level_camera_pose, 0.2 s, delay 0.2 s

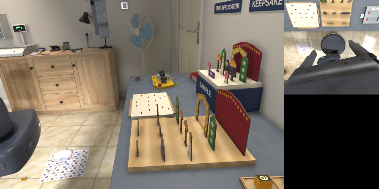R -102 24 489, 0 100 0, 29 0 -96, 110. Base. Camera 336, -2 37 93, 100 7 0
R475506372500600500529500404110 B500500500

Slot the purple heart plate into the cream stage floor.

R476507373500600500529500404110 B563508500
